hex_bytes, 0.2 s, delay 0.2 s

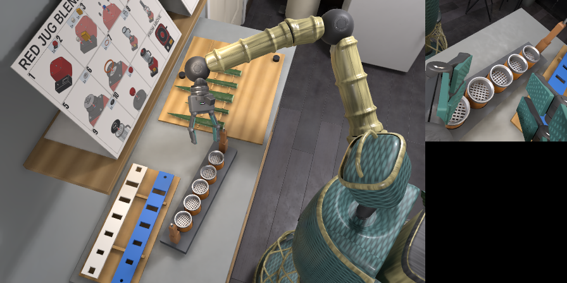R -31 1149 711, 10 61 -79, -98 -9 -20, 64. Base. Camera 2223, 0 86 52, 100 0 0

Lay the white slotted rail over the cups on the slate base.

82A8C48639667816BF649800800800
